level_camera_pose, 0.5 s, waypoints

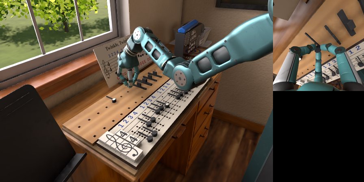R -47 457 795, 0 100 0, 94 0 -35, 15, tips 0 -16 152, 13 7 151, -14 8 152. Base. Camera 528, -2 53 85, 100 3 0
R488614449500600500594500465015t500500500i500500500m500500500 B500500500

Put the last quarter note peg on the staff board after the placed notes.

R515611453500600499594500466000t500509496i491495495m511494494
